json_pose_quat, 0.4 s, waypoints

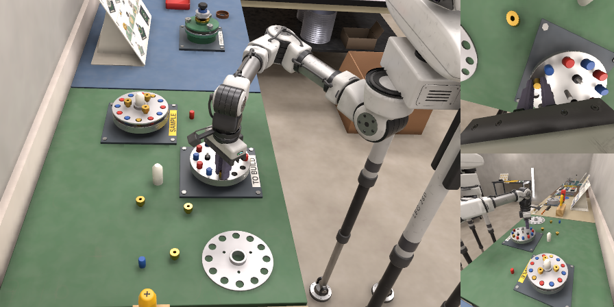R 634 44 925, 0 0 -100, 56 -83 0, 15. Base. Camera 743 895 1729, -11 -75 -65, -99 7 8
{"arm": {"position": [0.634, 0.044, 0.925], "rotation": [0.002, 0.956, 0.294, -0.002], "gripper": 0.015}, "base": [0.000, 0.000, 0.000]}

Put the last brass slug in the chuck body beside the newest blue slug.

{"arm": {"position": [0.635, 0.044, 0.925], "gripper": 0.027}, "base": [-0.001, 0.000, -0.001]}
